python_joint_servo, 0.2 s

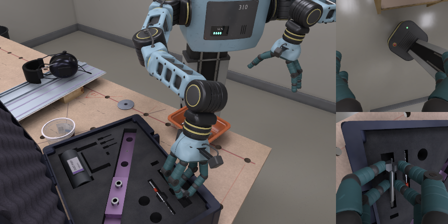R joints 84 25 -75 45 -123 84 -89, 689 -312 89, 28 -26 -93, 27 -90 33, 14, tips 19 -15 130, 19 15 131, -19 10 131, -19 -10 131. L joints 104 45 -91 124 -71 84 -64, 350 81 150, -6 -15 -99, -80 -58 14, 112, tips 19 82 121, 19 -82 121, -19 -82 121, -19 82 121. Torso joints 690. Camera 1071 -423 606, -78 16 -60, 19 98 2
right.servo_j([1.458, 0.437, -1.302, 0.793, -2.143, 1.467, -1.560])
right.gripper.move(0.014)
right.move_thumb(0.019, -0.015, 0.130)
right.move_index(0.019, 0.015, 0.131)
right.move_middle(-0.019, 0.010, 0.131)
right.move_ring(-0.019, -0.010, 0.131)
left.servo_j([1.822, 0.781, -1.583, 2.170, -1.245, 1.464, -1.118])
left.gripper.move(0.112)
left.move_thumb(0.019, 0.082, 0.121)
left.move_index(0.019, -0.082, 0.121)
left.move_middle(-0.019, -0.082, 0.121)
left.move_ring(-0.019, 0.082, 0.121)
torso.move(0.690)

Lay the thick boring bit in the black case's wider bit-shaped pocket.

right.servo_j([1.458, 0.438, -1.302, 0.794, -2.143, 1.467, -1.559])
right.gripper.move(0.015)
right.move_thumb(0.019, -0.017, 0.130)
right.move_index(0.019, 0.017, 0.131)
right.move_middle(-0.019, 0.012, 0.131)
right.move_ring(-0.019, -0.013, 0.131)
left.move_thumb(0.019, 0.082, 0.120)
left.move_middle(-0.019, -0.083, 0.120)
